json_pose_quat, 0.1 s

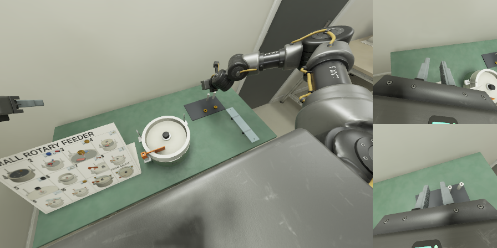R 630 -380 988, 74 -8 -67, -9 -100 3, 27. L 589 329 1169, 67 -28 -68, -39 -92 0, 27. Base. Camera 115 -28 1477, 51 -22 -83, -40 -92 0
{"right": {"position": [0.630, -0.380, 0.988], "rotation": [0.030, 0.913, -0.035, 0.406], "gripper": 0.027}, "left": {"position": [0.589, 0.329, 1.169], "rotation": [0.077, 0.899, -0.182, 0.391], "gripper": 0.027}, "base": [0.000, 0.000, 0.000]}

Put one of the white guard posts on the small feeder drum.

{"right": {"position": [0.646, -0.411, 0.948], "rotation": [0.048, 0.903, -0.098, 0.415]}, "left": {"position": [0.589, 0.329, 1.168]}}
